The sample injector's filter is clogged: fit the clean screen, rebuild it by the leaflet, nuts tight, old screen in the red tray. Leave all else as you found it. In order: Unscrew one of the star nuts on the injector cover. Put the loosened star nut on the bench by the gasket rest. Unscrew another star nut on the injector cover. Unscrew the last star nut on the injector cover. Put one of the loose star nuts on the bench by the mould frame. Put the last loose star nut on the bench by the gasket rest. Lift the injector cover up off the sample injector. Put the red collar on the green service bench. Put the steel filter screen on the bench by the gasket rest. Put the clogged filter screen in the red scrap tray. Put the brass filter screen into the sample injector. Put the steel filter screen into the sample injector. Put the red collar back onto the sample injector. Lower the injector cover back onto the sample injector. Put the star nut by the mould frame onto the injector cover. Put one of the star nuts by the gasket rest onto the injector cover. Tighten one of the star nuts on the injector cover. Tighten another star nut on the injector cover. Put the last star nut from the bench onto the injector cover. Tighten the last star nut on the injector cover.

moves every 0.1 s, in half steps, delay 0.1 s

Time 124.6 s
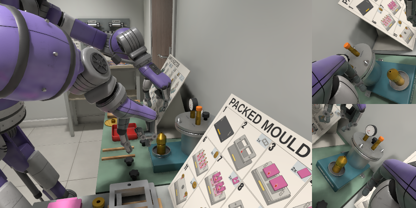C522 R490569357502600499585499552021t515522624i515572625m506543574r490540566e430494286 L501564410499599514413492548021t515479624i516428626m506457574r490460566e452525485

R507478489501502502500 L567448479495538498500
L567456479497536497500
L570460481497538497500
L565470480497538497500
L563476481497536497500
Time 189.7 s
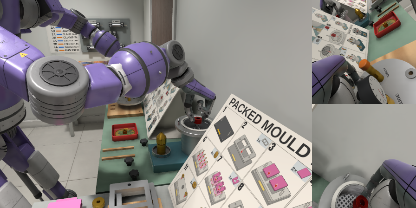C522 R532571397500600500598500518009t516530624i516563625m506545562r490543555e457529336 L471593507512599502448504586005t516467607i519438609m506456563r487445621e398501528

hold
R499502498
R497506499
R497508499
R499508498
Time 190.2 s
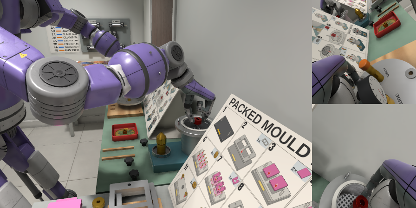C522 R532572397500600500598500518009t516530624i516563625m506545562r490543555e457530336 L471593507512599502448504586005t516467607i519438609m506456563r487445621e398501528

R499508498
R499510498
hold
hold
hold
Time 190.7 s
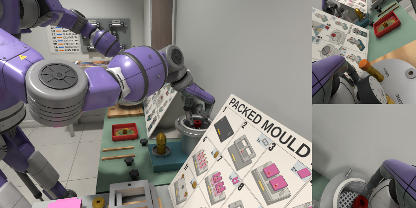C522 R532574397500600500598500518009t516530624i516563625m506545562r490543555e457531336 L471593507512599502448504586005t516467607i519438609m506456563r487445621e398501528

R500510500
R500518500
R498518501
R500510500
R500506500
hold
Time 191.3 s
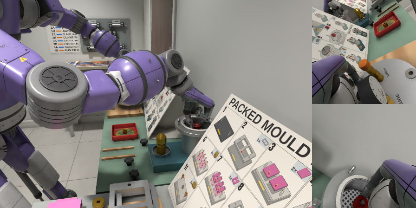C522 R532577397500600500598500518009t516530624i516563625m506545562r490543555e456532337 L471593507512599502448504586005t516467607i519438609m506456563r487445621e398501528

hold
hold
Rt501509498i501491498
Rt500501500i500499500
Rt500499500i500501500
Rt500498500i500501500 L499496498
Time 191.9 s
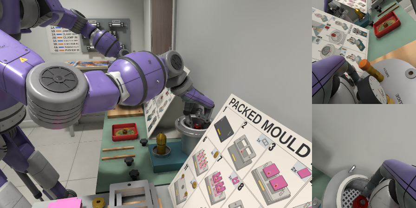C522 R532577397500600500598500518010t515529624i516564626m506545562r490543555e456532337 L471593507512599502448504586005t516467607i519438609m506456563r487445621e398501528

Rt500498500i500502500 L499488492
R500498500t500498500i500502500 L499478481500502500500
R500488500t500495500i500505500m500499504r500499504 L503468467500504500500
R500478500m500498507r500497506 L504462454
R499464498i499503500m500498507r500497507 L507458438498502501500
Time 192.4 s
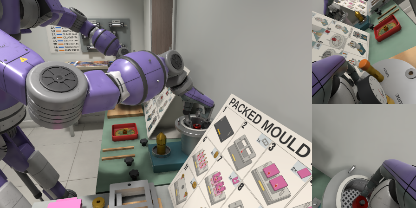C522 R532576397500600500598500518016t515526624i516568626m506545563r490542556e456532337 L471590503512599502450504586005t516467607i519438609m506456563r487444621e397499528

R497454497m500499507r500499506e510478488 L509458422498504501500
R478444487498492501500r500500504 L513456408498504501500
R456442474497484499500r500501503 L514454399498504501500
R432464461497480499500m500501502 L515458396498504501500
R416490452497478499500r500500501 L517462396498504501500
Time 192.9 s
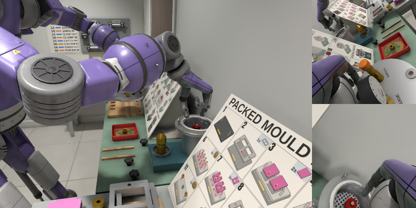C522 R527564394501600499597499523019t515523624i515571626m507543573r490540565e457527330 L473579483512599501452505588005t516467607i519438609m506456563r487444621e397498528

R409514450497480499500 L519466397
R412526452497480499500 L521466396498502501500e551542483
R412538452496480500500 L525468395498504501500e560546478
R416546452496480501500 L525470395e568550471
R419554455498482501500 L526472397498502501500e573552462
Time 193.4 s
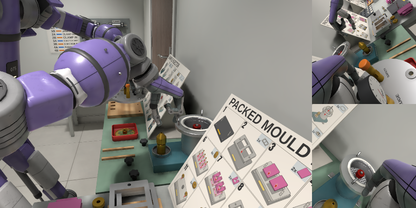C522 R505567382504600496591498540020t515522624i515571626m507544574r490540566e443530309 L478571456512599500455505589005t516467607i519438609m506456563r487444621e409508525

R423562458498482501500 L531472393498504501500e581552453
R430570462497484499500 L536472395500504500500e585548443
R443578468497484499500 L537476399500504500500e585540436
R459578477498486501500 L543478399498504501500e586534428
R478564487500490500500 L547480404498506501500e582524423
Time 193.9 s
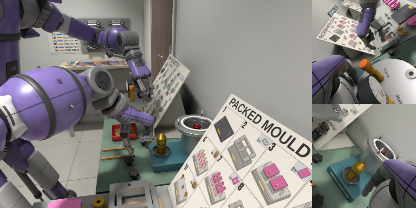C522 R487584372505600495584498554020t515522624i515571626m507544574r490540566e426531296 L486565428512599500458505591005t516467607i519438609m506456563r487444621e429521511

R490540495 L556482404500506500500e580516417
L564486412500506500500e575508415
L575488421499506498500e569500415
R500500500 L583492435499506498500
L593496453497506499500
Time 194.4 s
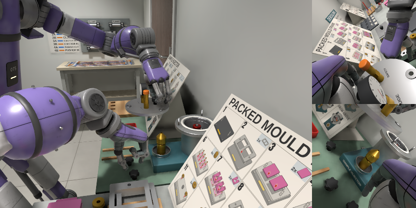C522 R484593370506600495582498558020t515522624i515571626m507544574r490540566e423532295 L502561405512599499463505593005t516467607i519438609m506456563r487444621e449525490

L603500468498506501500
L604504487500506500500
L596504499499504498500
L584504507499504498500
L568504511
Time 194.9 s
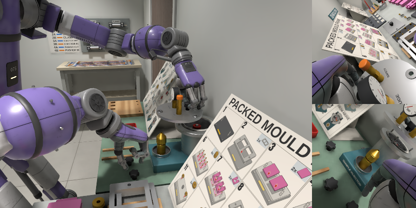C522 R484593370506600495582498558020t515522624i515571626m507544574r490540566e423532295 L527562397512599499468505595005t516467607i519438609m506456563r487444621e460521469

L551502511499502498500
L538500510
L522498507
hold
hold
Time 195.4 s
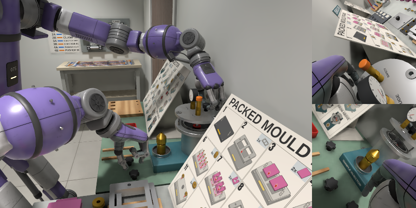C522 R484593370506600495582498558020t515522624i515571626m507544574r490540566e423532295 L539563398513599498470506595005t516467607i519438609m506456563r487444621e464517458

hold
hold
hold
L500502500
L500504500
L500506500499498503500
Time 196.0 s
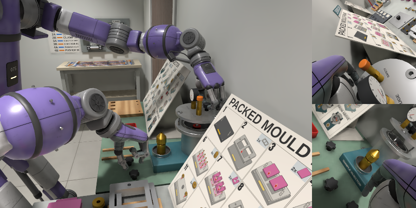C522 R484593370506600495582498558020t515522624i515571626m507544574r490540566e423532295 L540564399513599498470506595005t516467607i519438609m506456563r487444621e464517458

L500504500
L498506501
L497504499
L500504500
L500504500
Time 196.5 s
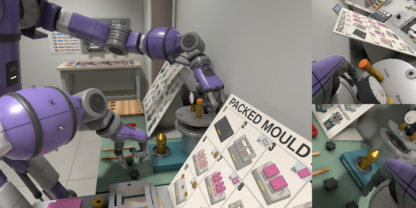C522 R484593370506600495582498558020t515522624i515571626m507544574r490540566e423532295 L539566399512599498469506595005t516467607i519438609m506456563r487444621e464518457

hold
hold
hold
L498502501
L498506501
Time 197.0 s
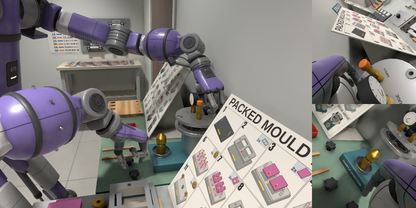C522 R484593370506600495582498558020t515522624i515571626m507544574r490540566e423532295 L540567399512599498469506595005t516467607i519438609m506456563r487444621e464518457

L500508500
L499508498
L499508498
L498508501
L498510501
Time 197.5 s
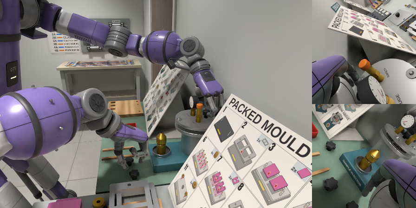C522 R484592370506600495582498558020t515522624i515571626m507544574r490540566e423532295 L540569398512599498469506595005t516467607i519438609m506456563r487444621e463519456

L498512501
L498514501
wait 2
L499510503r501505498
L498506501501500502500r501508498
L498504501500500500500r502511497
